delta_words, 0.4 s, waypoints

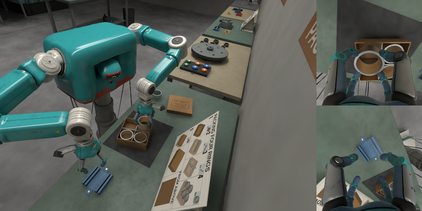R -198 609 358, 1 100 0, 26 -1 97, 70, tips 0 -42 123, 41 0 123, 0 42 123, -41 0 123. L -15 667 644, 0 100 -1, 57 -1 -82, 62, tips 0 38 123, 38 0 123, 0 -37 123, -38 0 123. Base. Camera 766, 6 65 76, 100 -9 0

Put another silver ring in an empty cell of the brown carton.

R right 0t500500500i500500500m500500500r500500500 L down 26 tipaway 0 close 15t500484496i478500494m500523493r522500494 B500500500
